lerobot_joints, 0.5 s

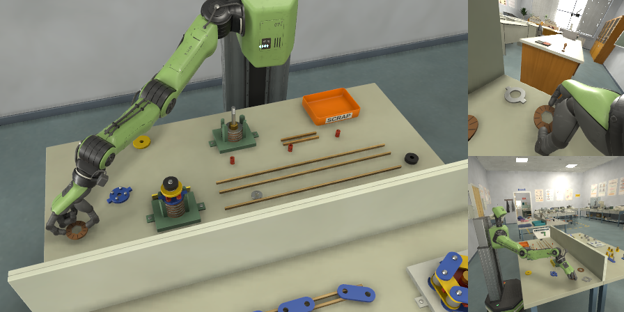R joints 62 38 38 -67 56, 654 -618 824, 31 6 -95, 20 -98 0, 30, tips 16 15 108, 16 78 108, 6 43 67, -10 40 59. Torso joints 517. Base. Camera 1336 -310 1749, -69 10 -72, 16 99 -1
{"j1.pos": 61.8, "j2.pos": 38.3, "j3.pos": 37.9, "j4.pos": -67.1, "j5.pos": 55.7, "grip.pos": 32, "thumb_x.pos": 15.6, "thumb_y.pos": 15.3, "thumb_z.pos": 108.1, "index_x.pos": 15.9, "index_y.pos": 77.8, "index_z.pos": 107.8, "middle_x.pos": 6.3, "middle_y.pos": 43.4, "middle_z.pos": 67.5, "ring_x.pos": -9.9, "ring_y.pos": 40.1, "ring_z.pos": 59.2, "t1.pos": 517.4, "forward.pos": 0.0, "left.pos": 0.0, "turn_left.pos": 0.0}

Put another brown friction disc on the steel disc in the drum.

{"j1.pos": 44.7, "j2.pos": 40.8, "j3.pos": 79.5, "j4.pos": -91.6, "j5.pos": 59.4, "grip.pos": 16, "thumb_x.pos": 15.6, "thumb_y.pos": 20.3, "thumb_z.pos": 107.1, "index_x.pos": 16.2, "index_y.pos": 73.5, "index_z.pos": 106.8, "middle_x.pos": 6.3, "middle_y.pos": 44.0, "middle_z.pos": 63.7, "ring_x.pos": -9.9, "ring_y.pos": 41.8, "ring_z.pos": 56.6, "t1.pos": 517.5, "forward.pos": -0.1, "left.pos": 0.0, "turn_left.pos": 0.0}
